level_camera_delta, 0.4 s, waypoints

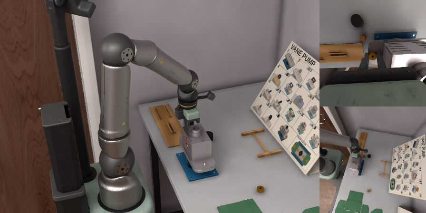R 59 1047 1448, 0 100 0, 31 0 -95, 22. Base. Camera 1993, -3 54 84, 100 5 0

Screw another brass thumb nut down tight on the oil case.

R500500500500570500478 B500500500
